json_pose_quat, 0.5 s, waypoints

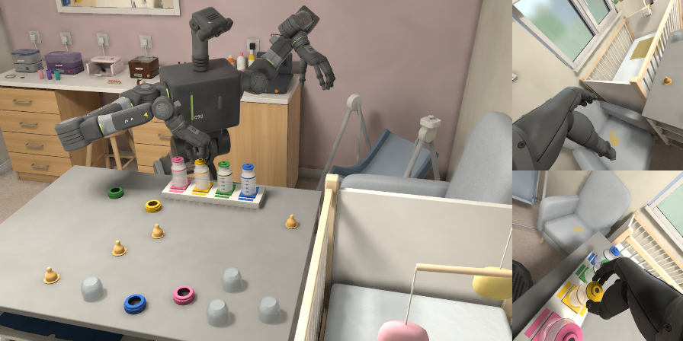R 366 -133 136, 1 0 -100, 52 85 0, 36, tips 16 20 124, 24 70 125, 6 71 125, -10 41 63, -21 40 57. L 400 288 346, 17 4 -98, -96 -20 -17, 96, tips 15 12 123, 21 -106 124, 4 -106 125, -13 -107 122, -28 -104 102. Base. Camera 1711 -570 848, -79 38 -47, 44 90 -2
{"right": {"position": [0.366, -0.133, 0.136], "rotation": [0.003, 0.271, 0.963, 0.001], "gripper": 0.036, "thumb": [0.016, 0.020, 0.124], "index": [0.024, 0.070, 0.125], "middle": [0.006, 0.071, 0.125], "ring": [-0.010, 0.041, 0.063], "little": [-0.021, 0.040, 0.057]}, "left": {"position": [0.400, 0.288, 0.346], "rotation": [0.068, -0.774, 0.627, -0.055], "gripper": 0.096, "thumb": [0.015, 0.012, 0.123], "index": [0.021, -0.106, 0.124], "middle": [0.004, -0.106, 0.125], "ring": [-0.013, -0.107, 0.122], "little": [-0.028, -0.104, 0.102]}, "base": [0.000, 0.000, 0.000]}

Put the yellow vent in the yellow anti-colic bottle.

{"right": {"position": [0.366, -0.132, 0.136], "rotation": [0.003, 0.270, 0.963, 0.001], "gripper": 0.041, "thumb": [0.016, 0.017, 0.124], "index": [0.024, 0.074, 0.126], "middle": [0.006, 0.074, 0.125]}}
